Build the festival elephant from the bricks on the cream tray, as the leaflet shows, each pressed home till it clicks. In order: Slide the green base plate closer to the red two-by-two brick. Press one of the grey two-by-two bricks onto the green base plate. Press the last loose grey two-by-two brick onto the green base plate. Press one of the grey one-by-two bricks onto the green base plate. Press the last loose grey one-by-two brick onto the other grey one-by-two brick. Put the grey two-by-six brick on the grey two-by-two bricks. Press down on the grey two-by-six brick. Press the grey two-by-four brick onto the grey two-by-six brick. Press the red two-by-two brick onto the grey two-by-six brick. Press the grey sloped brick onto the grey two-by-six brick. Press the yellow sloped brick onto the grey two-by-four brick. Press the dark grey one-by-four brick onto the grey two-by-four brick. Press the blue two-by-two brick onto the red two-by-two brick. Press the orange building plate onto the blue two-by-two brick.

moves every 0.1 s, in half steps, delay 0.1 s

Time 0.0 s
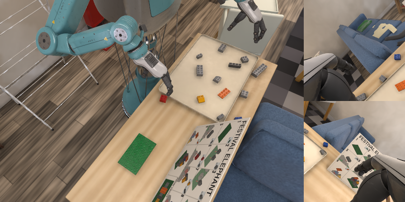C559 R500648360500600500579500439096t515488623i521606624m504606625e412622387 L590643416500600500421500561096t515512623i521394624m504394625e567632493

hold
B500496496
B500486486
B499473473
B498460461
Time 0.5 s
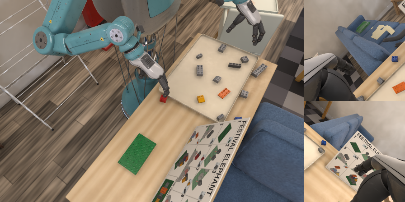C559 R495647357500600500577500437096t515488623i521606624m504606625e409622386 L586643410500600500423500563096t515512623i521394624m504394625e566632490

B498450451
B497444444
B497441441
B497441441
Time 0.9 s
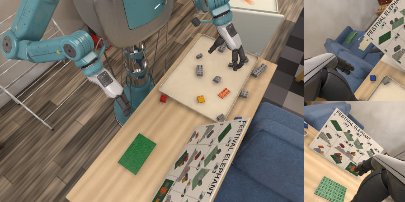C559 R460648339500600500566500425096t515488623i521606624m504606625e383622383 L559643378500600500434500575096t515512623i521394624m504394625e553632463

B497444444
B497450449
B498458458
B498470470
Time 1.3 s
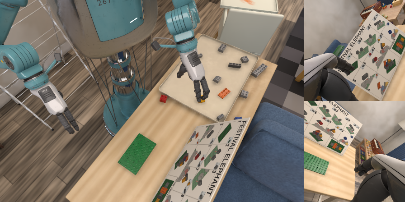C559 R421648328500600500553500415096t515488623i521606624m504606625e352622383 L525643349500600500447500585096t515512623i521394624m504394625e533632433

B499483483
hold
hold
hold
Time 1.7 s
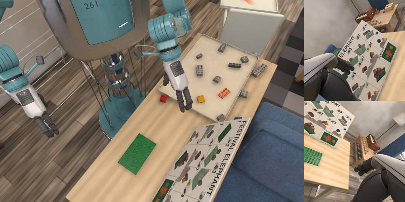C559 R411648326500600500549500413096t515488623i521606624m504606625e341622385 L515643343500600500451500587096t515512623i521394624m504394625e525632423

hold
hold
hold
hold
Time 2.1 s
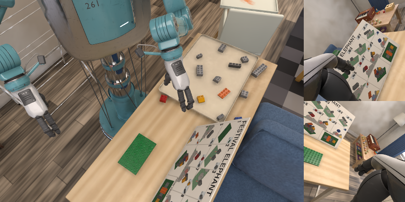C559 R411648326500600500549500413096t515488623i521606624m504606625e341622385 L516643343500600500451500587096t515512623i521394624m504394625e525632424

hold
R498504499501502498500
R497518497499508496500
R491536495500518492500
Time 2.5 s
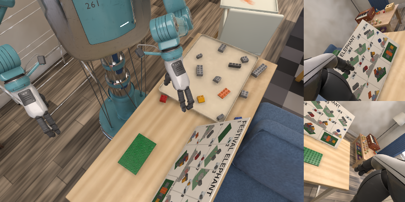C559 R411648326501600500548499412096t515488623i521606624m504606625e341622386 L516643343500600500451500587096t515512623i521394624m504394625e525632424

R482560499501528488500e511522562
R469582506500538487500e517524586
R455600518499544489500e524520609
R443612540498546493500e530512627
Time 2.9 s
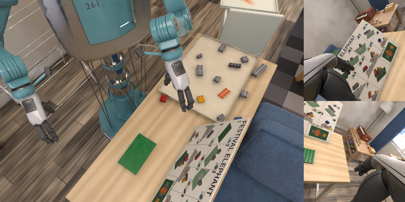C559 R405666327510599499523497403096t515488623i521606624m504606625e345627404 L516643343500600500451500587096t515512623i521394624m504394625e525632423

R431620565499544498500e537500638
R424620590499540504500e544486642
R423610613500534508500e548470637
R433594629503528511500e552460623
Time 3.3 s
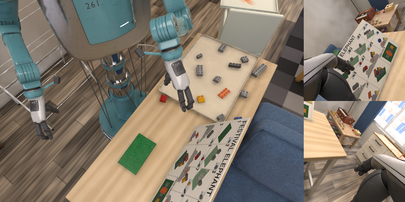C559 R392688341509599496496496400096t515488623i521606624m504606625e351626426 L516643343500600500451500587096t515512623i521394624m504394625e525632424

R445576630505520512500e553456605
R459556619505512510500e548458585
R471540598507508506500e538464563
R484524568505506504500e526474539
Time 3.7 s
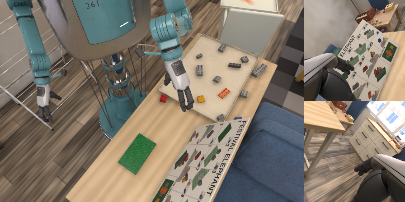C559 R381702368502600498483498401096t515488623i521606624m504606625e361617449 L516643343500600500451500587096t515512623i521394624m504394625e525632424

R492512535503502503500
R497504512
hold
hold
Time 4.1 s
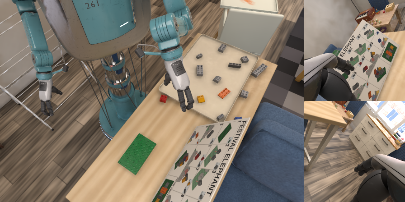C559 R379705375500600500482500402096t515488623i521606624m504606625e365614454 L516643343500600500451500587096t515512623i521394624m504394625e525632424

hold
R500506500e510508503 L500506500e494510500
R500518500e519520506 L500518500e488526499
R500532500e525534507 L500534500e484542497
R501542498e526544505 L500544500e484552499
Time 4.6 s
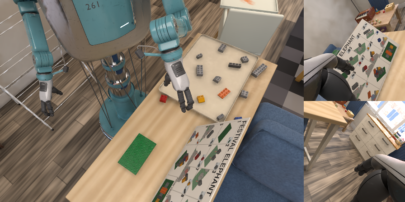C559 R379707375500600500482500402096t515488623i521606624m504606625e366616455 L516645343500600500451500587096t515512623i521394624m504394625e524634424

R500552500e527548502 L500554500e483556501
R500554500e523548498 L500556500e484554504
R500548500e519544499 L501548498e487550500
R500542500e515540500 L501542498500500500500e490546497
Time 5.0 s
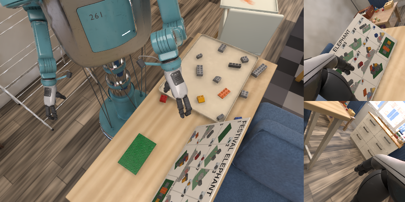C559 R379717375500600500482500402096t515488623i521606624m504606625e372626455 L516656343500600500451500587096t515512623i521394624m504394625e520646424

R502538501e510536501 L500540500e493546496
R500542500e511538499 L499542502e492548498
R499542502e511538499 L500542500e492548498
R500542500e513538498 L500542500e491548495
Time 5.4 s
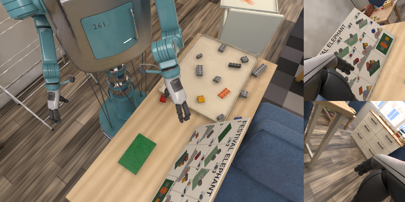C559 R379727375500600500482500402096t515488623i521606624m504606625e375636455 L516666343500600500451500587096t515512623i521394624m504394625e518659424

R500540500e513538498 L500540500e491548495
R500540500e513538498 L500540500e491548495
R500540500e513538498 L500538500e489548495
R500534500e511534499 L500532500e486546492
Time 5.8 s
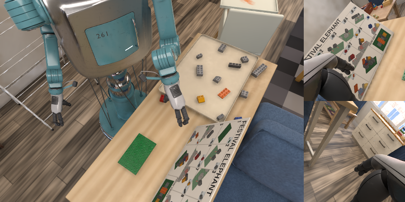C559 R379735375500600500482500402096t515488623i521606624m504606625e377642455 L516674343500600500451500587096t515512623i521394624m504394625e516667423

R500522500e510524501 L500520500e484538489
R500510500 Le487518494
hold
R500500500
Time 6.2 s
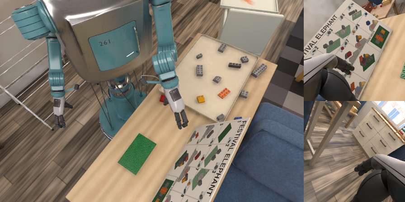C559 R379740374500600500482500402096t515488623i521606624m504606625e379647455 L516678343500600500451500587096t515512623i521394624m504394625e514674421

hold
hold
hold
hold
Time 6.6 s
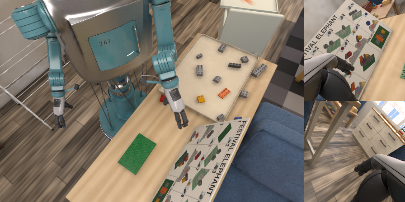C559 R379740374500600500482500402096t515488623i521606624m504606625e379647455 L516678343500600500451500587096t515512623i521394624m504394625e513674421

Li501500500m501500500
Li502500500m502500500
Li502500500
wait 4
L472504496500508500500t500497501i500506501m500503500e511498499
L441510489498518499500t500492501i500512501m500509500e524494495
L416516482498538499500t500489501i501514501m500512500e541488489
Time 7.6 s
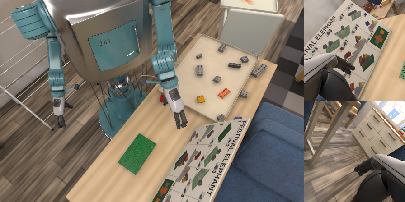C559 R379740374500600500482500402096t515488623i521606624m504606625e379647455 L514679343500600500453500588096t515511623i523397625m506395625e514674421

L405522476500556500500t500488500i501511500m500512500e551480482
L410530467501566502500t500489500i500511500m500512500e558468473
L421536458501570502500t500488500i500511500m500512500e549464468
L435542450499570502500t500487500i500511500m500512500
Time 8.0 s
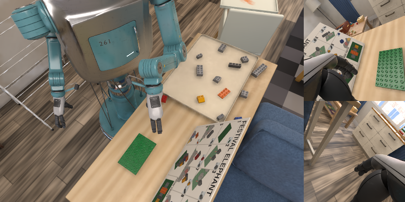C559 R379740374500600500482500402096t515488623i521606624m504606625e379647455 L493684336501600500493500600067t515495624i524415626m506412625e526667415

L445546440499570502500t500488500i500505500m500511500
L450556429499568504500t500497500i500504500m500505500
L455562424499562504500t500497500m500503500
L466560438498542501500t500499500e480460448
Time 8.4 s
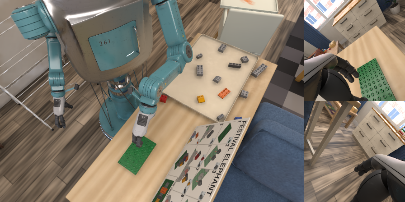C559 R379740374500600500482500402096t515488623i521606624m504606625e379647455 L482696323501600501542499591046t515484625i524424626m506423625e524660405

L477550458498522501500t500493499i499504499m500505499e488466461
L490530478t500499500i500501500m500501500e495482480
Li500499500e500494494
hold
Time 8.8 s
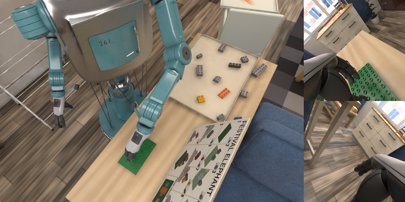C559 R379740374500600500482500402096t515488623i521606624m504606625e379647455 L477704316500600500555499583040t515481624i524426625m506426625e523655399

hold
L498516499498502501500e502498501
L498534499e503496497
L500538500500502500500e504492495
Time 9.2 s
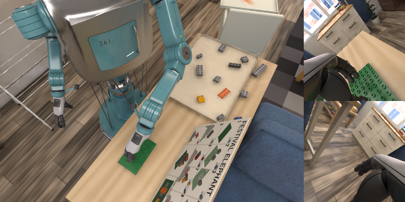C559 R379740374500600500482500402096t515488623i521606624m504606625e379647455 L477705315500600500556501583042t515482624i524425625m506425625e523655399

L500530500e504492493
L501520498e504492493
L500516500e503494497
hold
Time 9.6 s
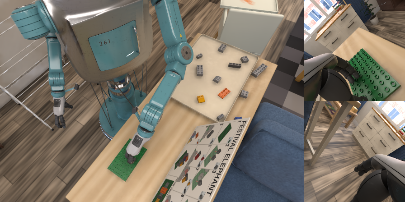C559 R379740374500600500482500402096t515488623i521606624m504606625e379647455 L477712315500600500556500583042t515482624i524425625m506425625e524654398

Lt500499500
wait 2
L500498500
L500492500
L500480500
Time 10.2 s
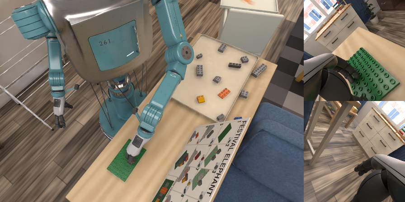C559 R379740374500600500482500402096t515488623i521606624m504606625e379647455 L477712315500600500556500583042t515482624i524425625m506425625e524653398

L500470500
L500464500
L500466500
L500478500
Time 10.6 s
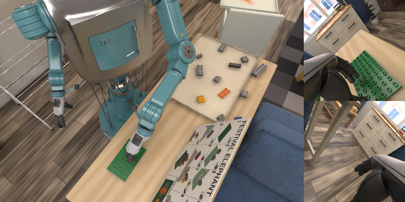C559 R379740374500600500482500402096t515488623i521606624m504606625e379647455 L477707315500600500556501583042t515482624i524425625m506425625e526652398

hold
hold
hold
L476496489e482488484
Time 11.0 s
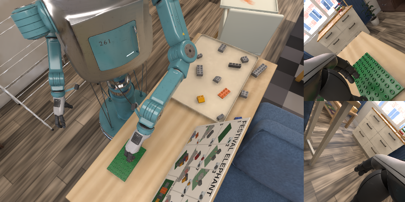C559 R379740374500600500482500402096t515488623i521606624m504606625e379647455 L477704315500600500556501583042t515482624i524425625m506425625e527651397

L453494476e466472467
L446498470501498498500e455466462
L453506474e455472468
R500500500 L473504486e470484483
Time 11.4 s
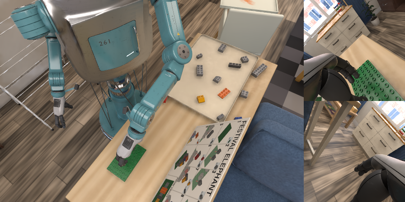C559 R379740374500600500482500402096t515488623i521606624m504606625e379647455 L467704310500600500556500583042t515482624i524424625m506425625e518645390

L491500495e489494495
Le500498500
L500502500
hold
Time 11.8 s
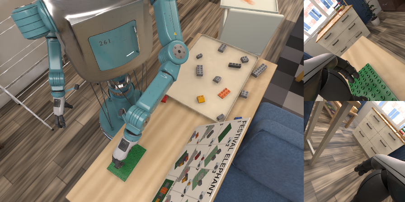C559 R379740374500600500482500402096t515488623i521606624m504606625e379647455 L466704309500600500556500583042t515482624i524424625m506425625e517644389

L500504500
L501518498e494500498
L501534496e488498497
L501536496e484502497
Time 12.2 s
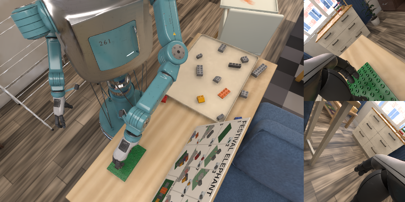C559 R379740374500600500482500402096t515488623i521606624m504606625e379647455 L466708309500600500556500583042t515482624i524424625m506425625e515644389

L499530498e483506501
L500522500e487506502
L500516500
hold
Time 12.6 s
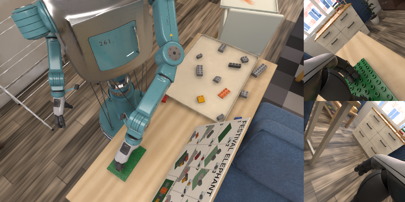C559 R379740374500600500482500402096t515488623i521606624m504606625e379647455 L466713309500600500556500583042t515482624i524424625m506425625e513645389

hold
hold
L501508502
L501510502499500502500
L507510510t501499500
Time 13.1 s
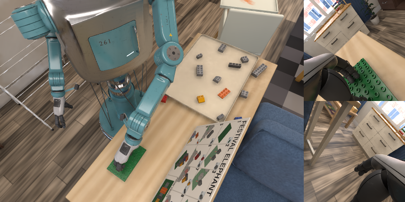C559 R379740375500600500482500402096t515488623i521606624m504606625e379647455 L466713309500600500556500583043t514482624i524425625m506425625e512645389

L515510521
L524510538
L534510556t502503501
L541510568
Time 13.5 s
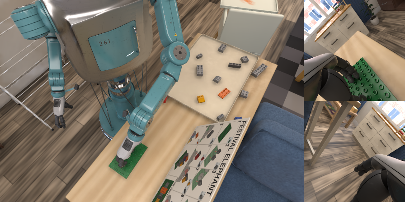C559 R379740374500600500482500402096t515488623i521606624m504606625e379647455 L469713314500600499556501583040t514479624i524425625m506424626e518647392

L545510576t502504501m501501500
L548510579t502505501e580514555
L547510580t502506501
L547510580m500501499
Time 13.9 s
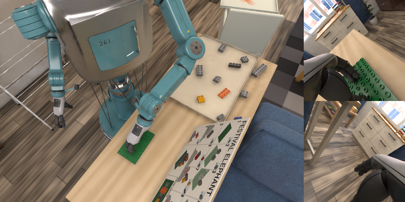C559 R379740374500600500482500402096t515488623i521606624m504606625e379647455 L478713329500600499556501583040t515479624i524425625m507424626e535651402

L548510579t501506501
L544510571t501507500
L538510561m500499500
L528510548t501507500
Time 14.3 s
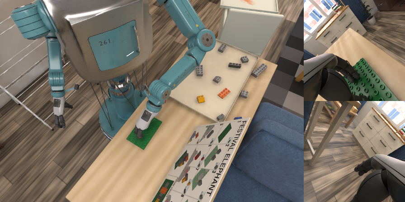C559 R379740374500600500482500402096t515488623i521606624m504606625e379647455 L486713344500600499556501583041t516481624i524425625m507425625e548652414

L520510533
L511508518t500506501
L506504508t500504501
L503492503t499499500i500501500
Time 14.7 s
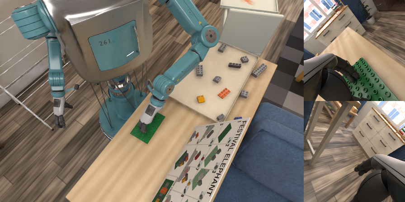C559 R379740374500600500482500402096t515488623i521606624m504606625e379647455 L489713349500600500556501583047t516486625i524424625m507424625e553653420

L501480502t500492499i500503500m499503500
L500462500t500486498i500506499m499505499
L500454500t500485498i499506499m500506499
L500468500t499503501i500497501m500498501
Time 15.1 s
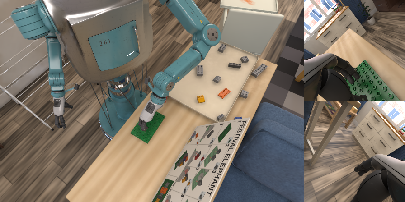C559 R379740374500600500482500402096t515488623i521606624m504606625e379647455 L490708350500600500556501583033t516476623i524429625m506428624e554651421

L500488500i500495501
hold
Lt500503500
L504498499t500502500i500499500m500499500
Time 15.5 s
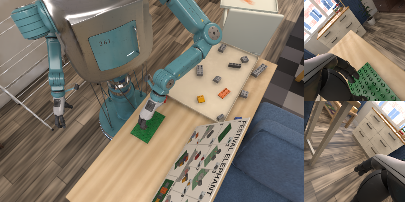C559 R379740374500600500482500402096t515488623i521606624m504606625e379647455 L490705350500600500556500583041t515481625i523425626m506425625e555650420

L528494504i500499500m500499500
L558488509
L594488515e552458542
L619490520500498500500
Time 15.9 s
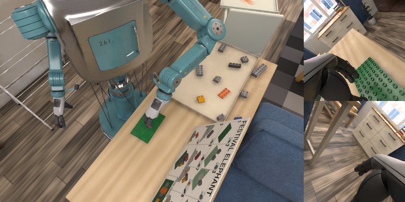C559 R379740374500600500482500402096t515488623i521606624m504606625e379647455 L498703351500600500556501583043t515482625i524424626m506424625e559647423

L631490522502496501500
L634490520502496501500
L634490520500494500500
L636492521500494500500
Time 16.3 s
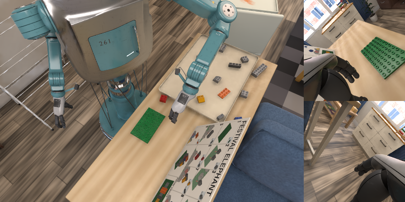C559 R379740374500600500482500402096t515488623i521606624m504606625e379647455 L526701356499600500554500584044t515482625i523424626m506424625e570637436

L634494527501494498500
L633494530501494498500
L628498539500494500500
L627502550502494501500
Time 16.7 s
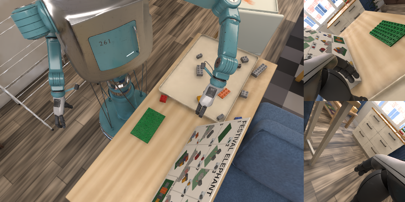C559 R379740374500600500482500402096t515488623i521606624m504606625e379647455 L555699362500600500549500587044t515482625i523424626m506424625e574630448

L625504557e505482541
L622504561501496498500e504486535
L622504561501494498500e500494527
L620506560e499500512
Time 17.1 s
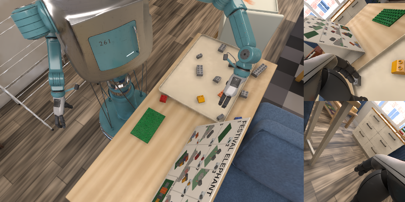C559 R379740374500600500482500402096t515488623i521606624m504606625e379647455 L581700374500600500546500589044t515482625i523424626m506424625e576627457

L620508560500496500500e499504496
L613510556
L589518545
L560524530
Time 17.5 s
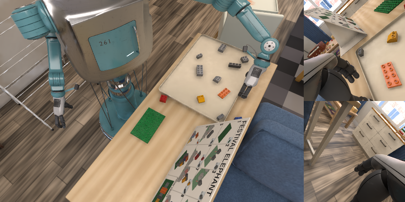C559 R379740374500600500482500402096t515488623i521606624m504606625e379647455 L606702387499600500544501590044t515482625i523424626m506424625e575628457

L529518515
hold
L502502501
hold
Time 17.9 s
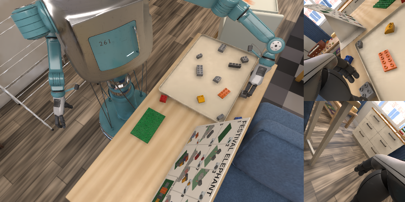C559 R379740374500600500482500402096t515488623i521606624m504606625e379647455 L611705390500600500544500590044t515482625i523424626m506424625e574631451

hold
L499516496
L498530493
L495534494
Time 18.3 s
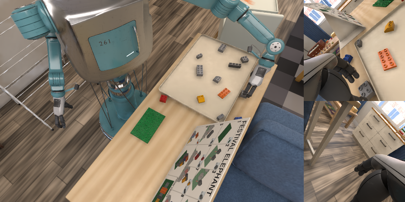C559 R379740374500600500482500402096t515488623i521606624m504606625e379647455 L611707389500600500544500590044t515482625i523424626m506424625e574632450

L498530499
L500526500
L500518500
L500510500
